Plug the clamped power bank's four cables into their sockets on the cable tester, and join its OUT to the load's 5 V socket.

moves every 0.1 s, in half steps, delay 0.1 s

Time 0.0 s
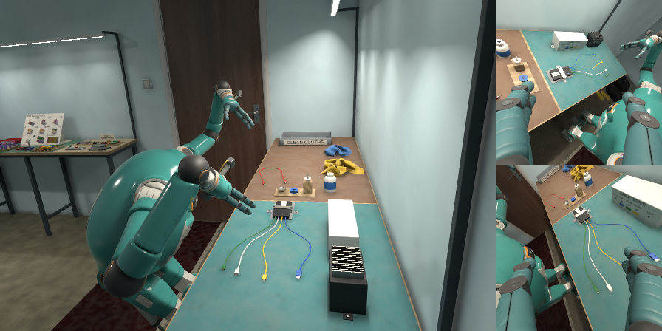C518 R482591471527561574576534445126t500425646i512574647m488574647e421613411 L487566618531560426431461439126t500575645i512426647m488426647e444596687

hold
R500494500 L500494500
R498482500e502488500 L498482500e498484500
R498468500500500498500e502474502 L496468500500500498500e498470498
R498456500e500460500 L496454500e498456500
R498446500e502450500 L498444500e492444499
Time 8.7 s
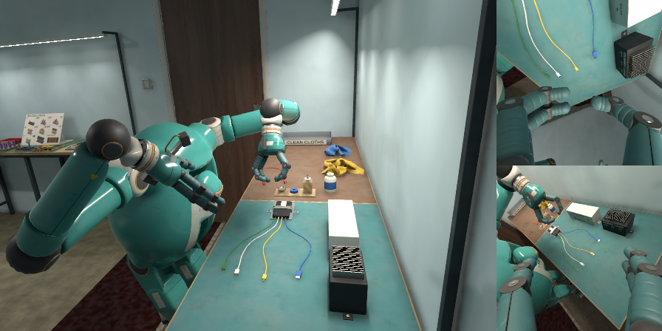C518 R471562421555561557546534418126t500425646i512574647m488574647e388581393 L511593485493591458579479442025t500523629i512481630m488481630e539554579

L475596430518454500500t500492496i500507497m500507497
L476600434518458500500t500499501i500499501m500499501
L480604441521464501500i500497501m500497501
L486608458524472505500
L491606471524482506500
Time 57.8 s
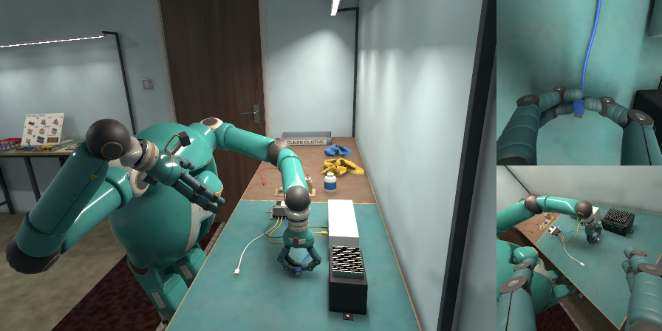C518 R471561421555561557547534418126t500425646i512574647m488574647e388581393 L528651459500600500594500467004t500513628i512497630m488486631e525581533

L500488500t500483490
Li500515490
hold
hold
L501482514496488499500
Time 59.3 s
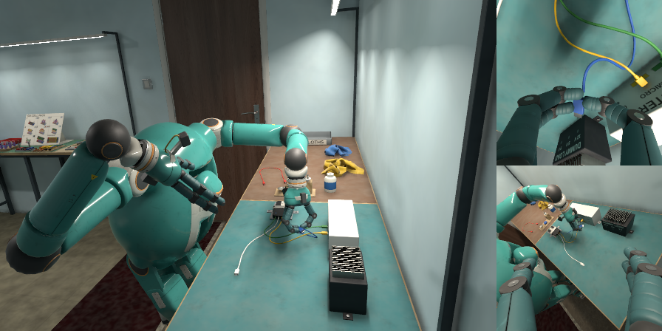C518 R471562421555561557547535419126t500425646i512574647m488574647e388581393 L533633486500598482591508541004t500513628i512497631m488486632e540574571

L520504575492448510500
L524510574495448512500
L528514571495448514500
L533522568497450513500
L538528563497452511500
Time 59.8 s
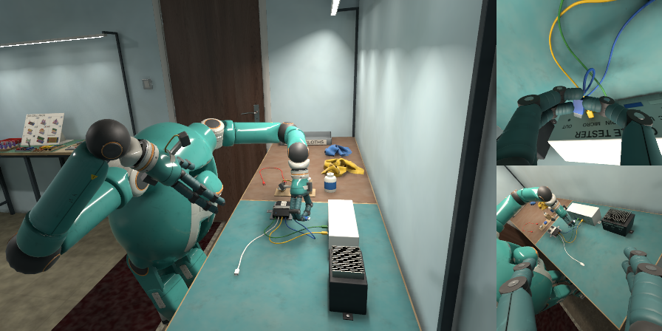C518 R471562421555561557547535419126t500425646i512574647m488574647e388581393 L539635506500597476559520579004t500513628i512497631m488486632e538576595

L541536552498458511500
L540540540500466510500
L534534529500474508500
L526526522501482506500
L515514513500490502500
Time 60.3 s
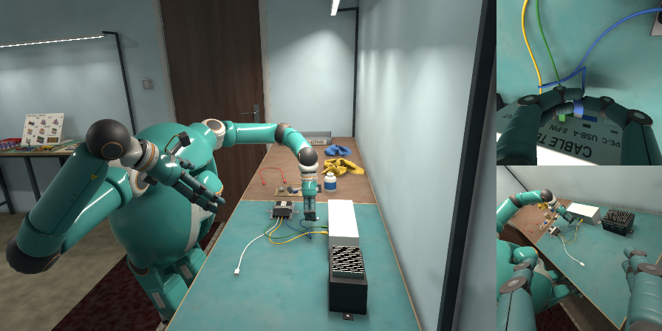C518 R471562421555561557546535418126t500425646i512574647m488574647e388581393 L549644519499597475525525594004t500513628i512497631m488486632e535580607

hold
hold
hold
hold
hold
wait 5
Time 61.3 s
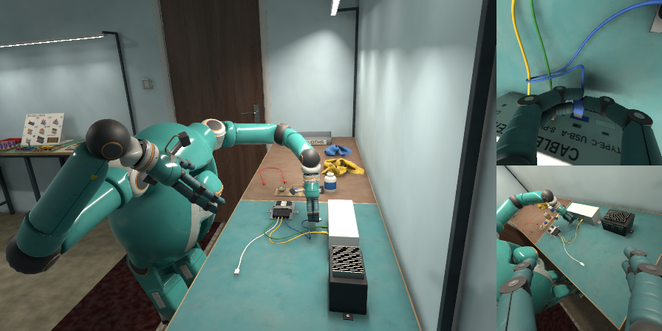C518 R471562421555561557547535418126t500425646i512574647m488574647e388581393 L551645521499597475520525595004t500513628i512497631m488486632e534580608

hold
L511500495499500502500
L522500490
L523500492498498500500
L516500496
L506500499498500500500
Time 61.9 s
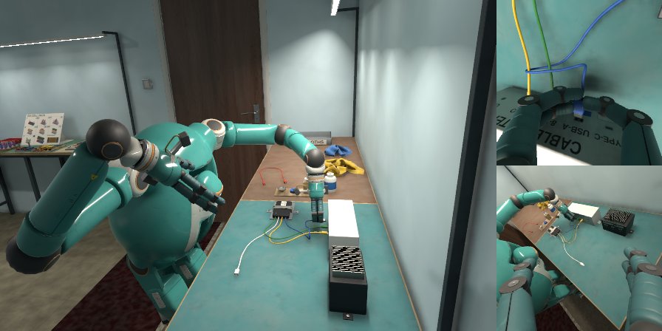C518 R471562421555561557546535418126t500425646i512574647m488574647e388581393 L555646519499596474519526595004t500513628i512497631m488486632e535581606

L502500500
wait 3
Lt500483489m500518489
L502500500
L508500500
L512500499
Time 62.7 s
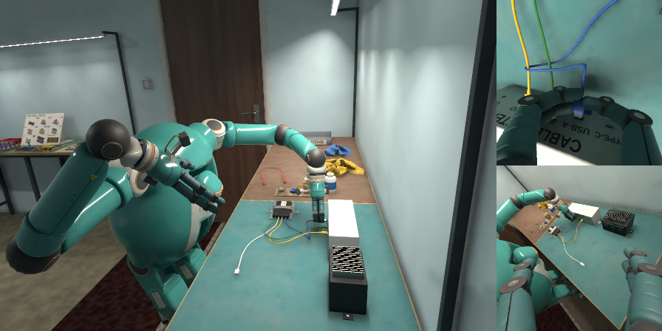C518 R471562421555561557547535418126t500425646i512574647m488574647e388581393 L555646519498596473519527594004t500512628i512497631m488486632e535581606

L514500497
L517500496
L521500495
L523500494
L521500495
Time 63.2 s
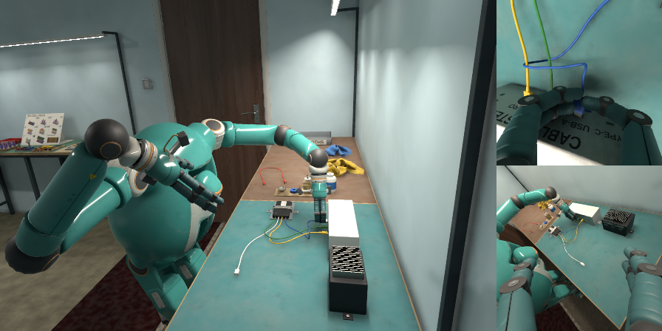C518 R470561421555561557547534418126t500425646i512574647m488574647e388581393 L557646519497596473520527594003t500512628i512497631m488487631e535582605

hold
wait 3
L522500497
L524498498496500499500
L524498498492500500500
L526498498490498500500
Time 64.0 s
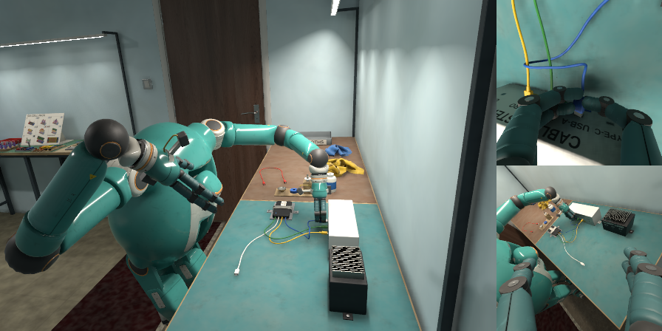C518 R470561421555561557547534418126t500425646i512574647m488574647e388581393 L557646519497596471520529594003t500512628i512497631m488487631e535582606

L526498498492498500500
hold
L528498497
hold
L526498496
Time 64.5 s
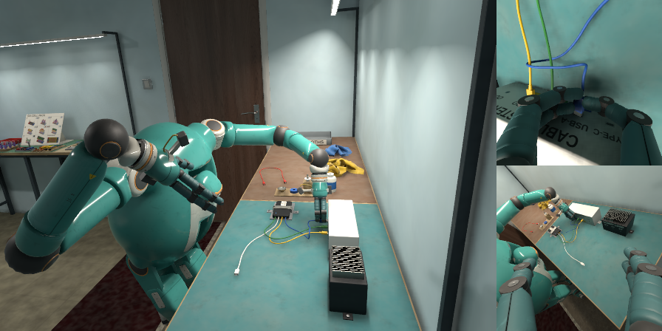C518 R470561421555561557547534418126t500425646i512574647m488574647e388581393 L557646519496594467520533592003t500512628i512497631m488487631e534582608

hold
hold
hold
L528498497
hold
L530498497
L532498496
hold
L534498496
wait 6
L510500500500498498500
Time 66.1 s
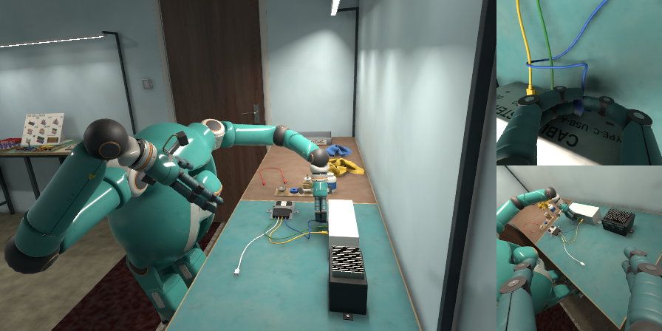C518 R470561421555561557547534418126t500425646i512574647m488574647e388581393 L557645519495594467520533592003t500512628i512497631m488487631e534583607

L513498501
L506498501500498500500
L500498502498498499500
L499498502489500498500
L499498502482500500500t500483489i500516489m500518489
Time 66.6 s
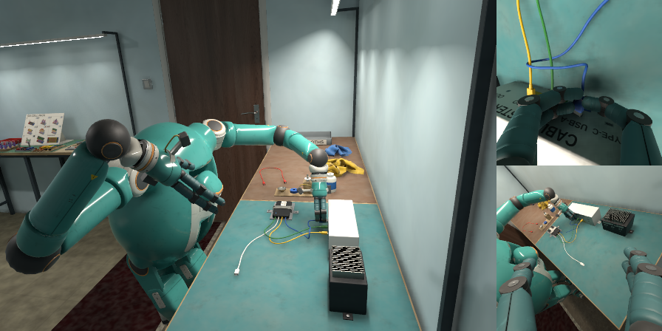C518 R471562421555561557546535418126t500425646i512574647m488574647e388581393 L557645519496593464519536591003t500512628i512497631m488487632e533583610

L500500502477500499500
L500500502479500499500
L500498502487500499500
L500498502
Lt500482488i500517488m500519488
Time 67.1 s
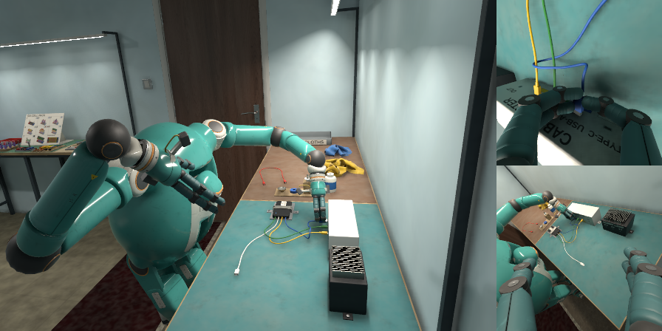C518 R471562421555561557546535418126t500425646i512574647m488574647e388581393 L557645519496587451519549585003t500512629i512497632m488487633e530585616

hold
hold
L502498500494500501500
L506498501488500503500
L510500500484500504500
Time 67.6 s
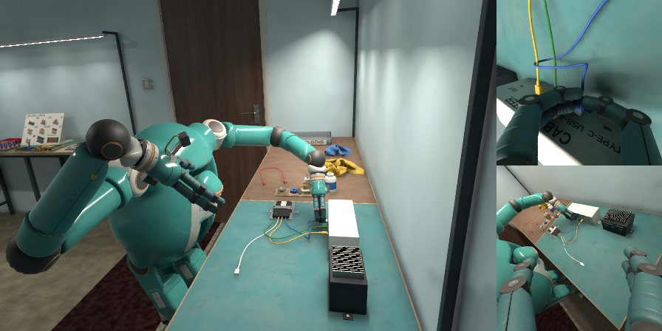C518 R471562421555561557547535418126t500425646i512574647m488574647e388581393 L557645519495586449519551584002t500512629i512497632m488487633e529585617

L510500500482500502500
L512500499484500502500
hold
L512498499
L512498499
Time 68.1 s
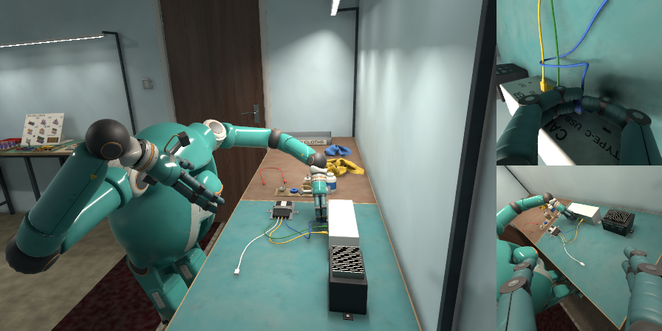C518 R471562421555561557547534418126t500425646i512574647m488574647e388581393 L558645519493579439517561577002t500512629i512497632m488487633e527588620

hold
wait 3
L514498499
L517500496498498499500
L521500495496498499500
L522500497494500501500
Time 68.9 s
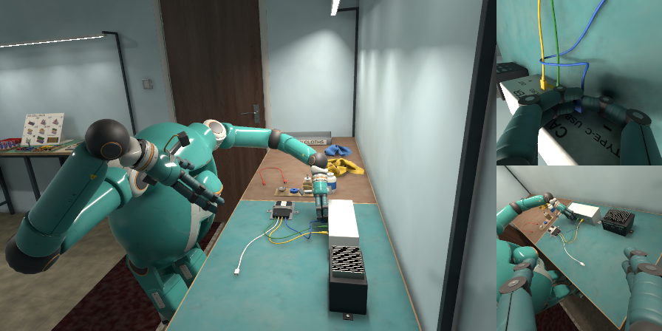C518 R471561421555561557547534418126t500425646i512574647m488574647e388581393 L559645519493579439517562577002t500512629i512497632m488487633e527589619

L526500496
L528500495498498499500
hold
hold
hold
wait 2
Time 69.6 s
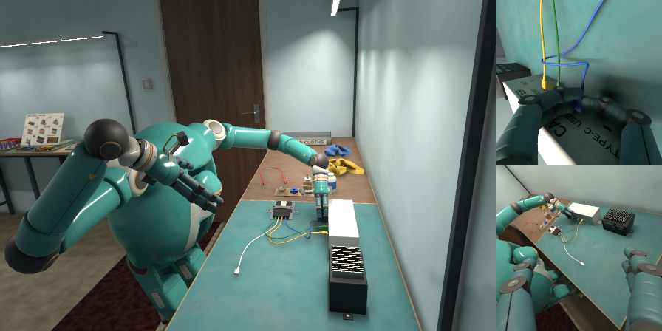C518 R470561421555561557547534418126t500425646i512574647m488574647e388581393 L559645519491577437517564575002t500512629i512497632m488487633e527590619

hold
L510502498500498500500
L512500497500496498500
L508500498
L504500499
L502500500
hold
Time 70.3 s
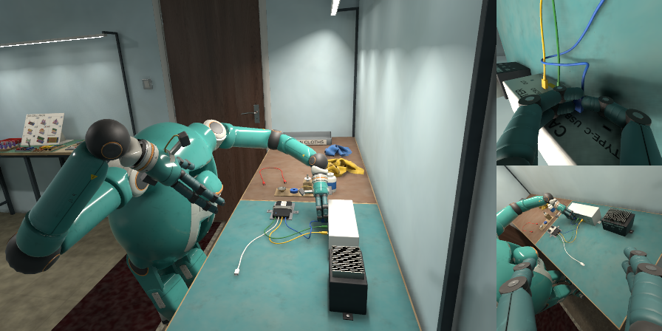C518 R471562421555561557546535418126t500425646i512574647m488574647e388581393 L559645519493577437517564575002t500512629i512497632m488487633e526589620

hold
hold
L500500500
L496500501
hold
hold
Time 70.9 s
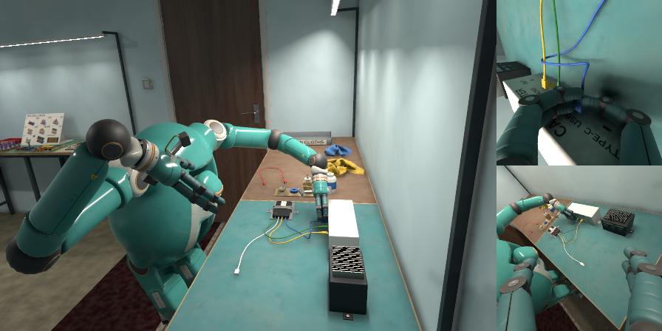C518 R471562421555561557546535418126t500425646i512574647m488574647e388581393 L559645519493577437517564575002t500512629i512497632m488487633e526589620

hold
Lt500484489i500515489m500517488
Lt500493495i500503494m500508492
L498500500t500505500i500489498m500498496
Lt500509502i500486498m500494497
Lt500510503i500485499m500493498
Lt500507501i500491500
Lt500502499m500498500
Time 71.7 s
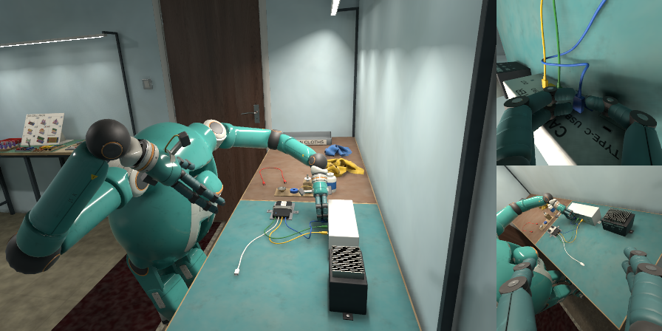C518 R471562421555561557547535418126t500425646i512574647m488574647e388581393 L558645519493577437517564575018t500519630i512484630m488483630e526589620

hold
hold
L500498502t500499500i500501500
L499496502
L499496502
L497484513
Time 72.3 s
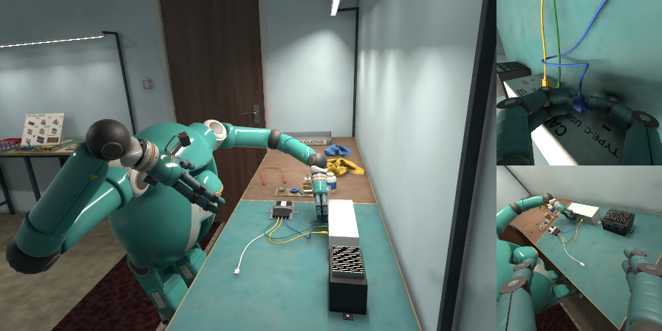C518 R471562421555561557546535418126t500425646i512574647m488574647e388581393 L558645519493577437517564575023t500520629i512481630m488480630e526589621

L495464530502500500500
L485444539509500494500
L467430535523498484500
L445432509532506478500
L422450476533520475500
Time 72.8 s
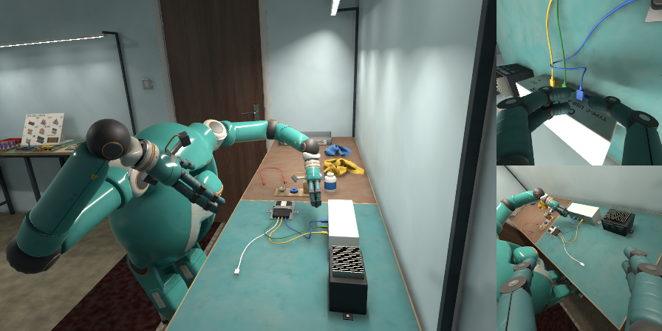C518 R471561421555561557547534418126t500425646i512574647m488574647e388581393 L551630526501586448524550583022t500520629i512481630m488480630e525575627

L411474447529534476500
L411492429522546480500
L410504419517554486500
L409510415513556487500
L409510415513554487500e534510378
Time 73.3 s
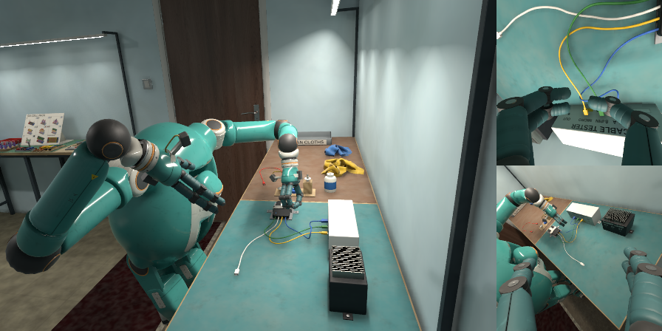C518 R471562421555561557546535418126t500425646i512574647m488574647e388581393 L529628511500593465561528574022t500520629i512481630m488480630e534576609

L410510417514554488500e526502370
L412508416514554488500
L410510417514554488500
L410510417514556488500
L410514417514556488500
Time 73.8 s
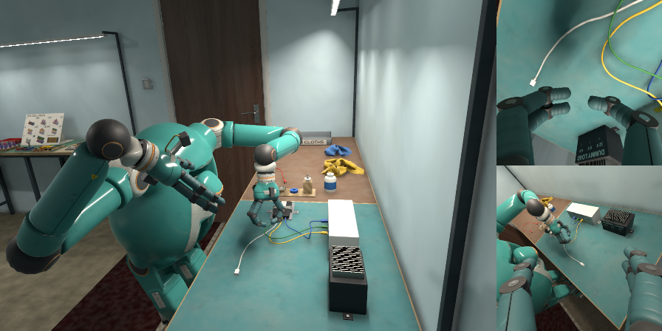C518 R471562421555561557546534418126t500425646i512574647m488574647e388581393 L502631487497598479595510531022t500520629i512481630m488480630e539577565

L415526420514552490500
L420540427516548490500
L434554442517542492500
L453562458515532494500
L471558472512522497500
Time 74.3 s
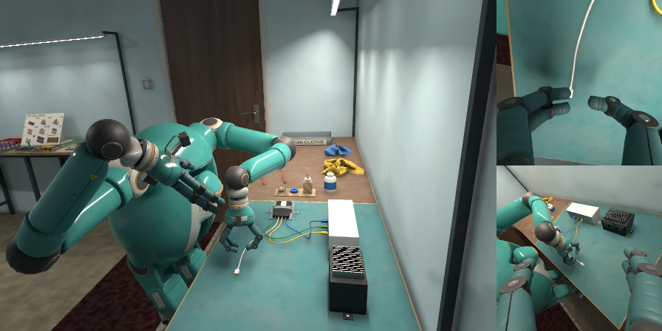C518 R471562421555561557546535418126t500425646i512574647m488574647e388581393 L484641470499600494600500493022t500520629i512481630m488480630e528579538

L481548480510516500500
L489532488506510499500
L495514495502504500500
hold
hold
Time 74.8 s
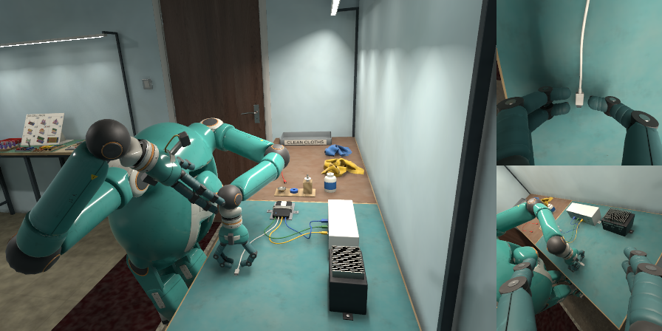C518 R471562421555561557547535418126t500425646i512574647m488574647e388581393 L481650467500600500598500482022t500520629i512481630m488480630e521583529

hold
hold
L500508500
L500516500
L502518500
L502518500
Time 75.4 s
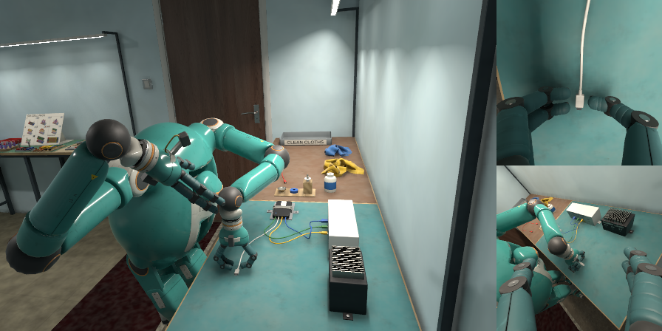C518 R471562421555561557546535418126t500425646i512574647m488574647e388581393 L481652467500600500598500482022t500520629i512481630m488480630e521584529

L502518500
L500516500
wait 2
Li500499501m500500501
hold
Lt500500501
